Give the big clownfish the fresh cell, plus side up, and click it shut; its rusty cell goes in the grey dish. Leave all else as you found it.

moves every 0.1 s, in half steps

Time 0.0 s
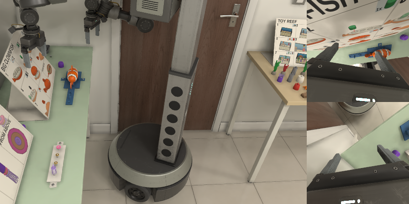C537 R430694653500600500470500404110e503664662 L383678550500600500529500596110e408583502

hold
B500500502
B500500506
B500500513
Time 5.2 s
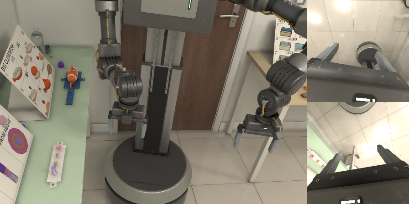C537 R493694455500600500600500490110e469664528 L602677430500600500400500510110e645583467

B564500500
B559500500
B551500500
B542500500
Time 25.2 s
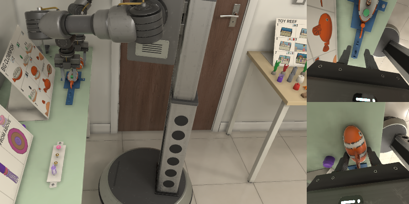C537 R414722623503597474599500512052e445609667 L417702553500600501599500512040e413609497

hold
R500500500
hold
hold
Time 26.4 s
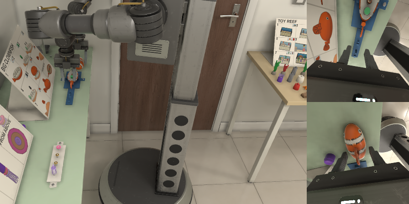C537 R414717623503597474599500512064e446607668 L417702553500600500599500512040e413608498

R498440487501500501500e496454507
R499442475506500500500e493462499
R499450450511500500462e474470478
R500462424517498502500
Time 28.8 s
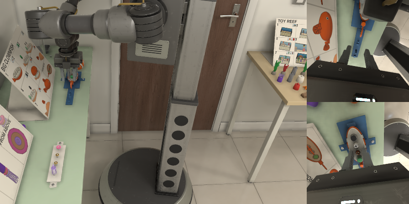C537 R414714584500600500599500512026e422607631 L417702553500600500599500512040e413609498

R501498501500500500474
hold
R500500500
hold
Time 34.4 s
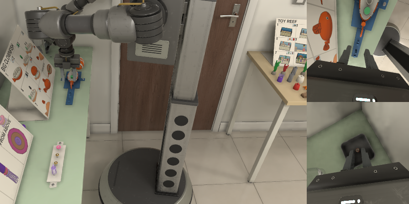C537 R353719658440580508513500599021e440619657 L417702553500600500599500512040e413609498

R500484500
R503468497
R505454494499500499500
R511458488500494492511
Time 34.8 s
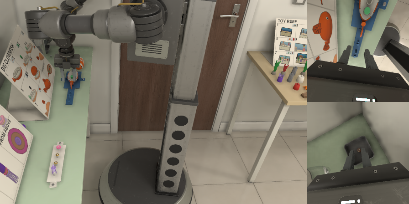C537 R354713657441580508513500599021e441615660 L417702553500600500599500512040e413609498

R515474484501486482500
R519492479500480473500e488480492
R520500478499478472500
R523502475499476472500
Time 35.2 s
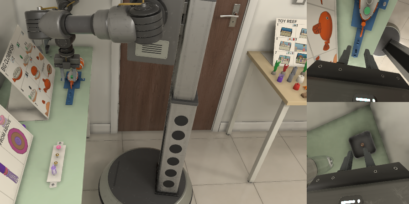C537 R358711653455589500499499600032e439610660 L417702553500600500599500512040e413609498

R524502476500476470500
R526502478501478469500
R526502478504478471500
R529502475507476471500
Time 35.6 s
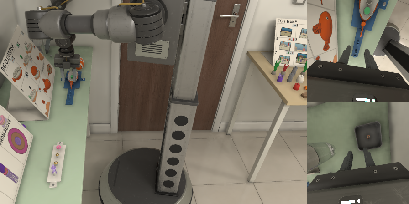C537 R363712649474596496483499599032e433607653 L417702553500600500599500512040e413609498

R529502475507476471500e472504453
R530502473507478471500e474512449
R533504473507478471500e475514444
R526500475506482476500
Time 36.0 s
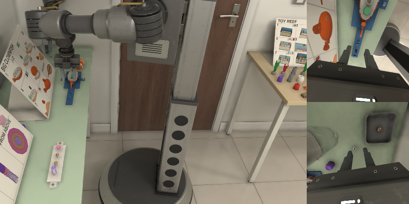C537 R369712644493600498467499594032e428608644 L417702553500600500599500512040e413608498

R520500481505486483500
R512500490502492489500
hold
hold
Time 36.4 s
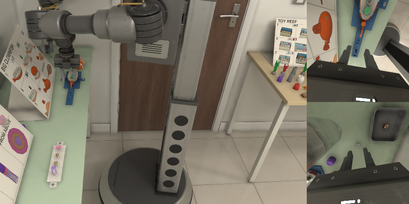C537 R371712642500600500462500593032e425609637 L417702553500600500599500512040e413609498

hold
R499500499499500504500
R496500499498500511500
R490498499492500520500
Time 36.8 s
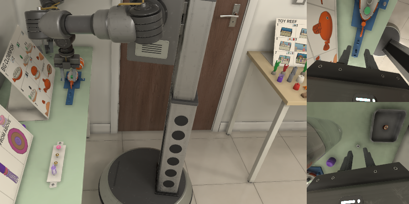C537 R371712641495600499462500593032e426609640 L417702553500600500599500512040e413609498

R487496499490500526500
R489496498490500523500
R491498498492500517500
hold
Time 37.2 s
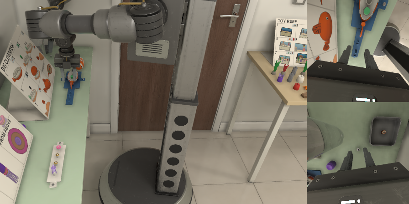C537 R369712641481598492462500593032e432607651 L418702553500600500599500512040e413609498

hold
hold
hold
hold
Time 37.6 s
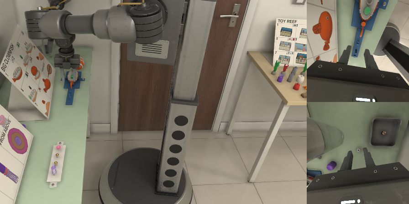C537 R369712641481598492462500593032e433607652 L417702553500600500599500512040e413609498

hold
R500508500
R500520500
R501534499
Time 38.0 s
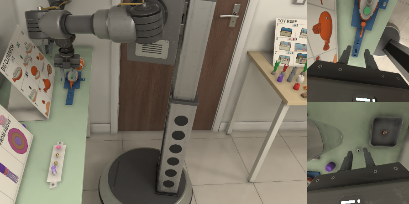C537 R369714641481598492462500593032e432609651 L417702553500600500599500512040e413609498

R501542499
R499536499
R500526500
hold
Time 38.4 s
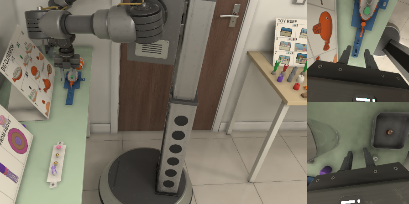C537 R369721641481598492462500593032e432614648 L417702553500600500599500512040e413609498

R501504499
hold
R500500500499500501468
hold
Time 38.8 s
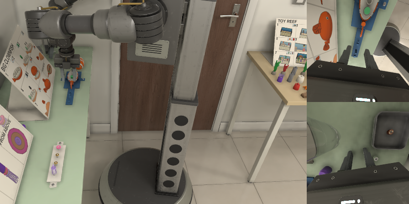C537 R369721641481598492462500593032e432615648 L417702553500600500599500512040e413609498

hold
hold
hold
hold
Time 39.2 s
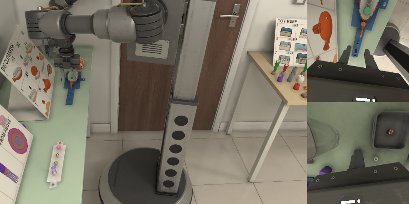C537 R369721641481598492462500593000e432615648 L417702553500600500599500512040e413609498

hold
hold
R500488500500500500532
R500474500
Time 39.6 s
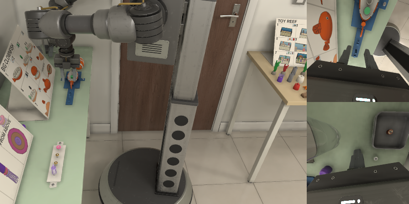C537 R369721641481598492462501593000e432614649 L417702553500600500599500512040e413609498

R500458506501502499500
R503454514503504497500
R505464527505514488500
R509484538506522481500
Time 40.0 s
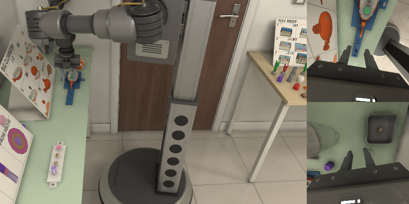C537 R369713644483598494466500594032e432608651 L418702553500600500599500512040e413609498

R508496548506526476500
R511500550506526476500
R509498541505520483500
R507498528504512490500
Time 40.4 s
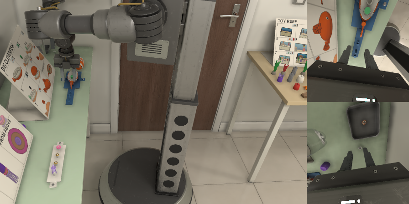C537 R371712654498600499484500599032e427612640 L417702553500600500599500512040e413609498

R503498514503506494500
hold
hold
hold
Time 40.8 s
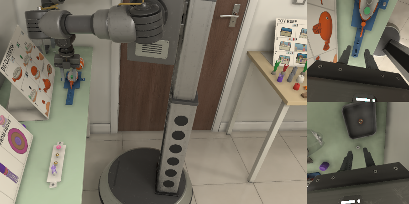C537 R371712655500600500485500599032e426614636 L417702553500600500599500512040e413609498

R500510500
R501522501
R500536500
R500542500
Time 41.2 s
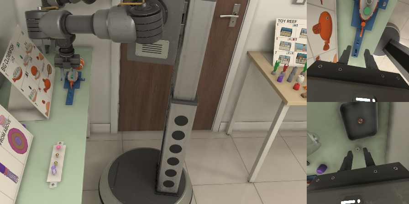C537 R371716655500600500485500599032e426619632 L418702553500600500599500512040e413609498

R499536499
R500524500
R500512500
hold
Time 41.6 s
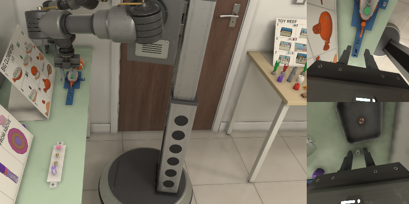C537 R371721655500600500485500599032e427626628 L417702553500600500599500512040e413609498

hold
R499500499499500501468
hold
R500500500500500500500
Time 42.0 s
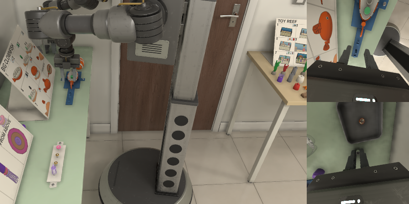C537 R371721655500600500485500599011e428626629 L417702553500600500599500512040e413609498

hold
hold
hold
R500486500
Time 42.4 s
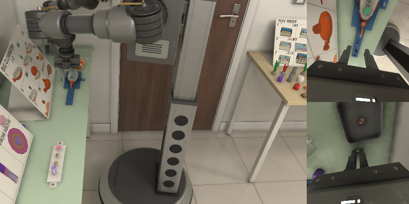C537 R371721655500600500485500599010e428626628 L417702553500600500599500512040e413609498

R501474501e493478507
R507460498500504500500e493458526
R519454491501508499500e501440564
R532454477500518497500e523430602
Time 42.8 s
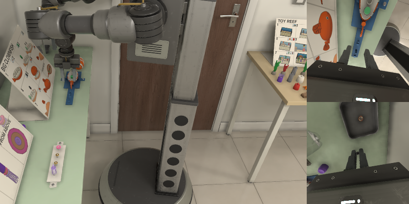C537 R373714654500600501489499599010e427618635 L417702553500600500599500512040e413609498

R544460470499528499500
R552472467497536500500
R551478465499538501500
R546484461500538500500
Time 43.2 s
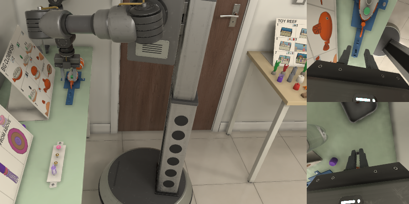C537 R383708647499600500513500599010e435610655 L418702553500600500599500512040e413609498

R542488457499538499500
R540490453499540499500
R540492447499540499500
R540494442500538500500
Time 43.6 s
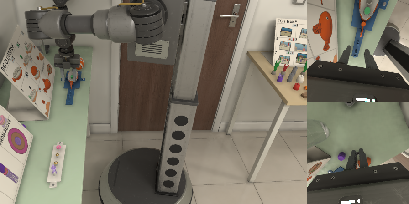C537 R391706637499600500540500592010e440611661 L417702553500600500599500512040e413609498

R540496436499538499500
R537496428499538499500
R535496421499540499500e487498485
R533498422501540499500e479490478
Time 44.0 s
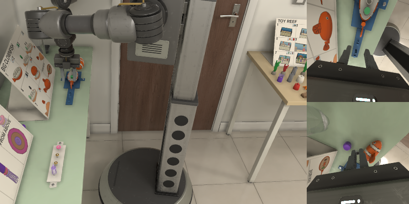C537 R398706623499600500563500578010e440613660 L417702553500600500599500512040e413609498

R531498428501538499500e478488477
R528500428500538500500e479502473
R528500431499538499500e477502468
R528500431499540499500e476498467
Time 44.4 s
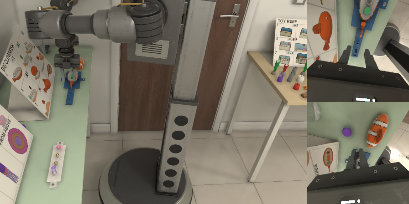C537 R404705609500600500581500558010e436612655 L417702553500600500599500512040e413609498

R527500432500540500500e476500464
R527500432500538500500e473496459
R528498431500538500500e474498457
R528498431500538500500e474500454
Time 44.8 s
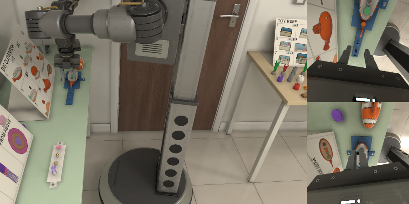C537 R409705595500600500594500534010e431611647 L417702553500600500599500512040e413608498

R528502434500538500500e474500452
R522510444499534499500e478502456
R518520457499526499500
R512528475500514500500
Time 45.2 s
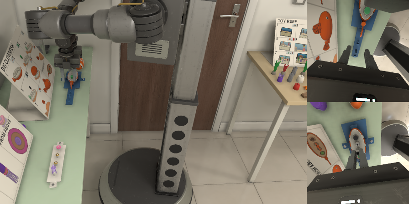C537 R414708584500600500599500514010e426613638 L417702553500600500599500512040e413608498

R505530488
hold
R500506500
hold
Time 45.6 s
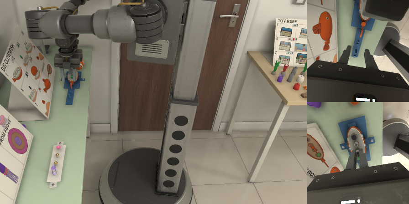C537 R414711584500600500599500513010e427616637 L417702553500600500599500512040e413608498

hold
R500504500
R500506500
R500508500
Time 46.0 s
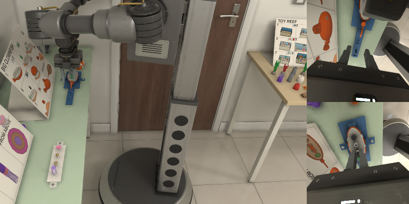C537 R414712584500600500599500513010e427616637 L417702553500600500599500512040e413609498

R500506500
R500506500
R500506500
R500506500
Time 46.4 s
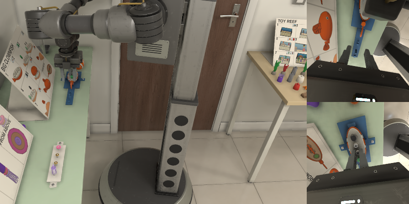C537 R414713584500600500599500513010e427617636 L417702553500600500599500512040e413609498

R500506500
R500504500
hold
hold
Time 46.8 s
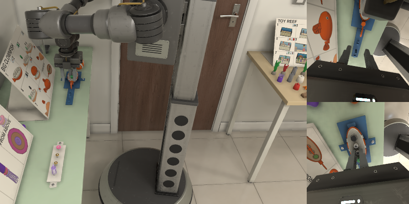C537 R414714584500600500599500513010e427617636 L418702553500600500599500512040e413608498

R500502500500500500511
hold
hold
hold
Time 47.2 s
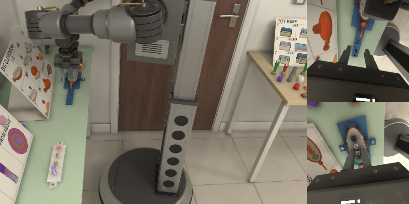C537 R414714584500600500599500513021e427618636 L417702553500600500599500512040e413609498

R500494500
R500484500
R500472503
R500466506
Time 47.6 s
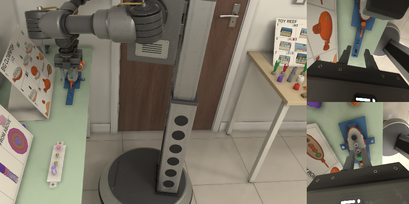C537 R414710584499600500599501513021e427616637 L417702553500600500599500512040e413609498

R501468520499500499540
R500476544500500497540
R500486571500500500540
R500492592500502500540
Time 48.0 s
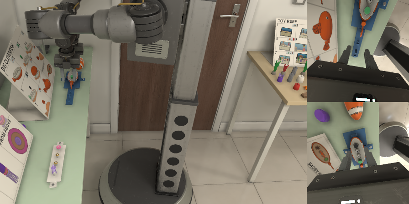C537 R414706592500600500599500513038e429612645 L417702553500600500599500512040e413609498

R502494605500502500528e543476580
R499494608
R500494603
R500496595
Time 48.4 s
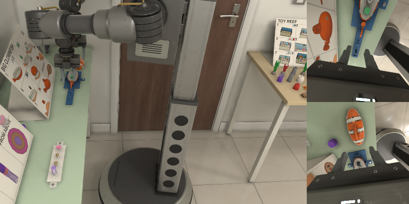C537 R414705615500600500599500512066e439608660 L417702553500600500599500512040e413609498

R500496576
R499496554
R498498528
R499500510
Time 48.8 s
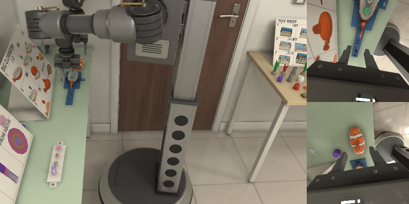C537 R414705625500600500599500512066e445606668 L417702553500600500599500512040e413609498

hold
hold
hold
R501510496
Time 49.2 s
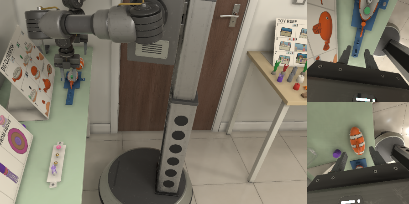C537 R414705625500600500599500512066e445606668 L417702553500600500599500512040e413609498

R501522493
R502540489
R504554487
R502560491
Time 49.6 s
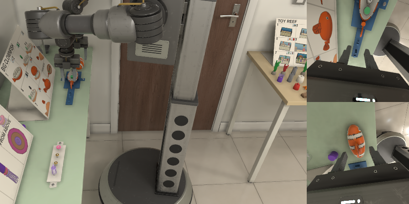C537 R414714623500600500599500512066e444611665 L417702553500600500599500512040e413609498

R501558496e493532480
R500544500
R501530499
R500514500
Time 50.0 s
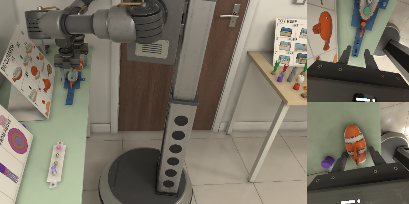C537 R414722623500600500599500512066e444616663 L417702553500600500599500512040e413608498

hold
R500500500
R500500500500500500482
hold
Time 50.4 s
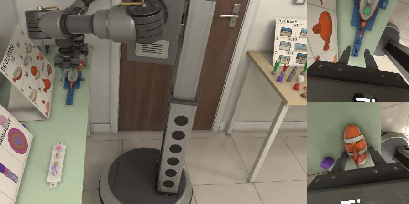C537 R414722623500600500599500512064e444616662 L417702553500600500599500512040e413609498

hold
hold
hold
hold
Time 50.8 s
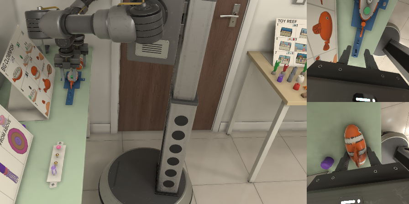C537 R414722623500600500599500512050e444616662 L417702553500600500599500512040e413608498

R501486499
R501472499
R500454494
R499444483
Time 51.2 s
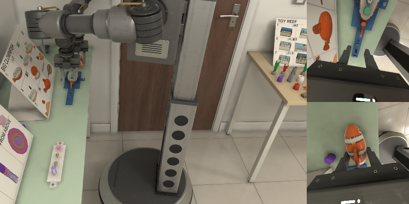C537 R414717623500600500599500512050e444614664 L417702553500600500599500512040e413609498

R501444455
R500452426
R500462402e449490443
R498472390e442494425
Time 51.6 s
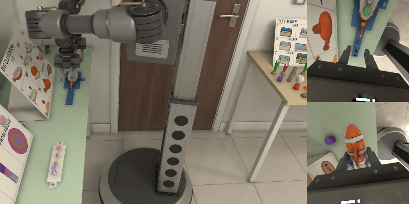C537 R414707607500600500599500512050e438610658 L417702553500600500599500512040e413609498

R501486387e444504416
R501498390e451514412
R500514408e463522420
R500526429
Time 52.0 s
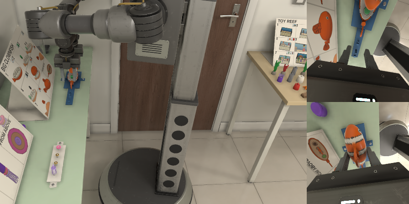C537 R414707586500600500599500512050e428612641 L417702553500600500599500512040e413608498

R501532457
R501528482
R500518497
hold
